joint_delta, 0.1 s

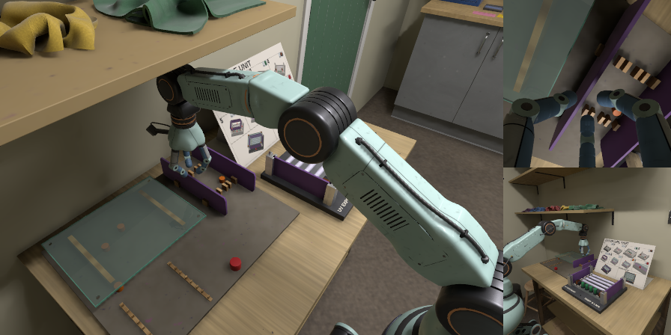R joints 2 45 47 1 77 91, 639 -16 107, 1 1 -100, -4 -100 -1, 28, tips 0 -22 147, 19 11 147, -19 11 146. Torso joints 171. Base. Camera 116 413 690, 44 -61 -66, -80 -60 2

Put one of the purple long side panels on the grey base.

R500508511500482496501t500500500i500500500m500500500 B500500500
